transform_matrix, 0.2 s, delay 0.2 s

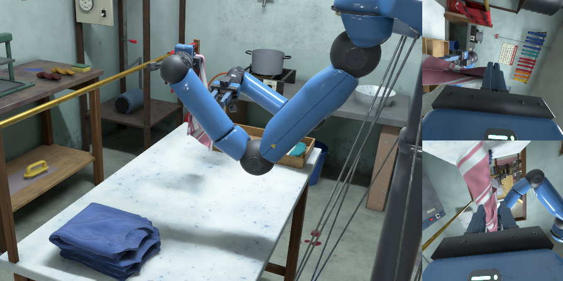R 525 -48 258, -5 98 -17, -100 -5 0, 34. L 575 60 431, 25 -97 -7, 2 -7 100, 2. Base. Camera -28 1345 759, 35 -85 -39, -92 -39 5
right matrix: 0.005 -0.999 -0.051 0.525 -0.167 -0.051 0.985 -0.048 -0.986 0.003 -0.167 0.258; gripper: 0.034
left matrix: 0.967 0.021 0.252 0.575 0.253 -0.066 -0.965 0.060 -0.004 0.998 -0.069 0.431; gripper: 0.002
base: 0.000 0.000 0.000

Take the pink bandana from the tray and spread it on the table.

right matrix: 0.015 -0.994 -0.105 0.531 -0.191 -0.106 0.976 -0.023 -0.981 0.006 -0.192 0.256; gripper: 0.028
left matrix: 0.967 0.020 0.252 0.575 0.253 -0.066 -0.965 0.060 -0.003 0.998 -0.069 0.431; gripper: 0.000
base: 0.000 0.000 0.001
